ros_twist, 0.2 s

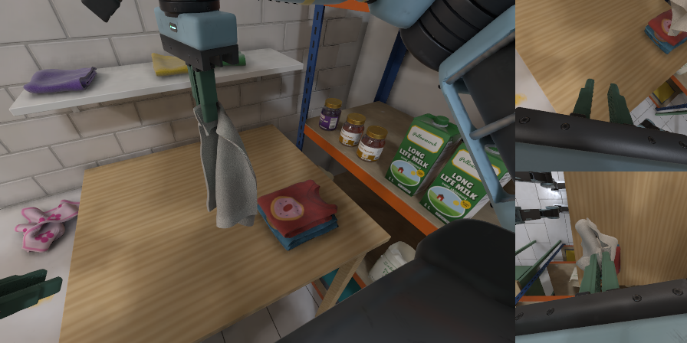R 452 -102 1248, 1 0 -100, 98 22 1, 5. L 400 181 1068, 51 -53 -68, -72 -69 -1, 22. Base. Head -26 41. Camera 144 -35 1398, 68 -33 -66, -43 -90 0

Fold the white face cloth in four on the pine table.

right_twist: {linear: {x: 0.000, y: 0.000, z: 0.000}, angular: {x: 0.00, y: 0.00, z: 0.00}}
right_gripper: {position: 0.000}
left_twist: {linear: {x: 0.000, y: 0.000, z: 0.000}, angular: {x: 0.00, y: 0.00, z: 0.00}}
left_gripper: {position: 0.022}
cmd_vel: {linear: {x: 0.002, y: -0.002}, angular: {z: 0.00}}
head: {pan: 0.00, tilt: 0.00}
